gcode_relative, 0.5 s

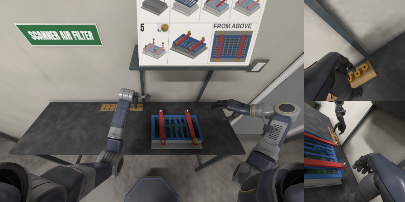R 453 -378 181, 21 31 -93, 53 76 38, 65, tips 15 7 124, 21 86 126, 4 87 125, -12 87 122, -28 89 109. L 593 108 99, 0 0 -100, -100 -2 0, 25, tips 14 -19 124, 15 -75 126, 6 -43 74, -10 -40 66, -21 -40 59. Base. Head 0 49. Camera 112 -2 685, 66 0 -75, 0 -100 0

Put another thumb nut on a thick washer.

T1 G91 G1 X0.0 Y0.0 Z0.0 A0.0 B0.0 C0.0 S64.4
T2 G91 G1 X35.0 Y48.2 Z-30.2 A-0.5 B0.4 C-0.8 S24.5
